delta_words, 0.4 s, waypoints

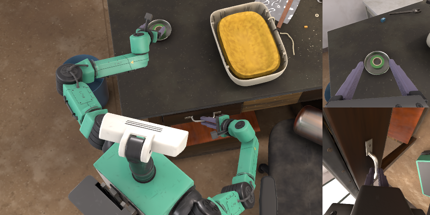R 71 1668 714, -61 64 47, 11 65 -75, 10. L -124 1478 1056, 18 64 75, 97 0 -24, 67. Camera 2354, -6 90 42, 100 6 0

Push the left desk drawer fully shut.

R left 2 away 17 tipright 1 close 10 L down 1 away 1
